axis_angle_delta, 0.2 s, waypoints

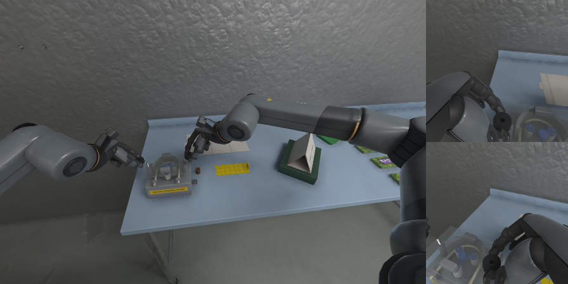R 551 -52 1017, -7 56 -83, 100 -1 -9, 10, tips 17 28 124, 25 64 125, 6 45 64, -14 43 56. L 566 117 1013, 13 -56 -82, -94 -34 8, 10, tips 16 -28 123, 25 -63 125, 6 -45 64, -14 -42 57. Base. Head -14 39. Camera 133 -21 1404, 75 -19 -63, -25 -97 0

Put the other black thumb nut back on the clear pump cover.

right position: 1.7 1.4 -0.9; rotation: -0.02 -0.21 0.98 1.2; gripper: 0.0; thumb: 0.2 1.1 -0.3; index: -0.1 -1.0 -0.3; middle: 0.0 0.0 0.0; ring: 0.0 0.0 0.0
left position: 1.7 -1.4 -0.7; rotation: 0.02 -0.14 0.99 3.0; gripper: 0.0; thumb: 0.2 -0.9 -0.2; index: -0.1 0.9 -0.3; middle: 0.0 0.0 0.0; ring: 0.0 0.1 0.1
base: 0.0 0.0 0.0
head: 0.8 -0.1
